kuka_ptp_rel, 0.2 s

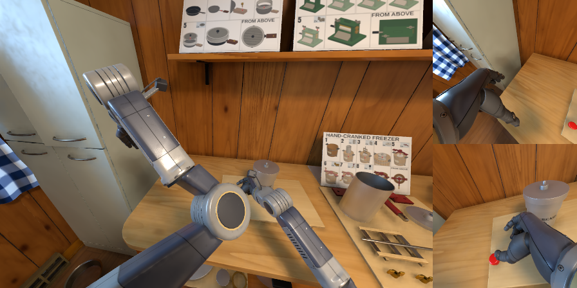R joints 29 42 -56 93 23 -57 79, 621 -37 882, 31 71 -63, 92 -39 0, 35, tips 15 12 124, 15 81 125, 6 43 74, -10 40 65, -22 40 59. L joints -37 99 43 91 -82 -102 7, 518 255 1138, 24 -23 -95, -59 -80 4, 96, tips 15 12 123, 21 -106 124, 4 -106 125, -13 -107 122, -28 -104 102. Torso joints 472. Base. Camera 125 8 1362, 88 8 -46, 9 -100 0

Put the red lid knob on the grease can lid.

R: PTP_REL {A1 -0.17, A2 -4.14, A3 -2.01, A4 0.54, A5 -2.71, A6 3.33, A7 0.26}
R: SET_ring({ring_x 0.0, ring_y 0.1, ring_z 1.3})
R: SET_little({little_x 0.9, little_y -1.0, little_z 0.8})
